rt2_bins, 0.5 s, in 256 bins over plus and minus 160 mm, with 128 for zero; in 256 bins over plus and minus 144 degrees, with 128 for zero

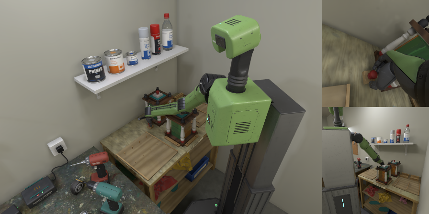R 379 -616 41, -14 -2 -99, 14 -99 0, 36, tips 15 21 124, 23 73 125, 6 73 125, -10 40 66. Base. Camera 364 595 1067, -5 -81 -58, -99 10 -5

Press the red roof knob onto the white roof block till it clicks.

0 128 128 128 128 128 128 199 128 132 128 128 124 128 128 123 128 128 128 128 128 128 128
